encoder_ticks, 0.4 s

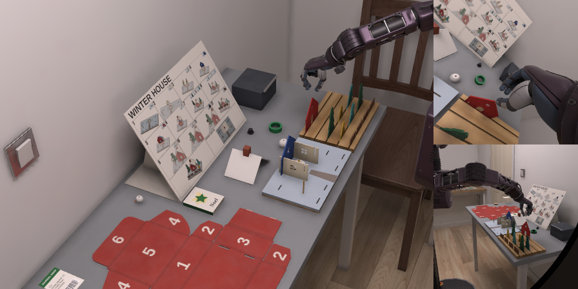R joints 111 44 -122 101 67 -41 55, 578 -139 159, 6 2 -100, 95 30 7, 14, tips 13 26 104, 20 52 105, 5 53 105, -8 34 56, -18 32 50. Torso joints 630. Base. Camera -381 1155 1242, 57 -53 -63, -71 -71 -5
3306,2543,663,3198,2815,1586,2669,14,13,26,104,20,52,105,5,53,105,-8,34,56,-18,32,50,630,0,0,2048

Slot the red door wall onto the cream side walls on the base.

3274,2543,653,3188,2772,1609,2694,14,13,25,105,20,52,105,5,53,105,-9,34,55,-18,32,50,630,0,0,2048
